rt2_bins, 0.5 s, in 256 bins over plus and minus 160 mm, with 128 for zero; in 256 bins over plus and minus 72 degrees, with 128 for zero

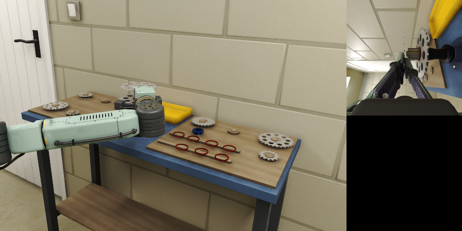R 941 165 166, 73 68 1, 1 1 -100, 1. Base. Camera 211 -384 424, 81 47 -35, 51 -86 3

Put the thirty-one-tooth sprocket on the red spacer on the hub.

0 129 128 118 128 128 128 255 128 128 128
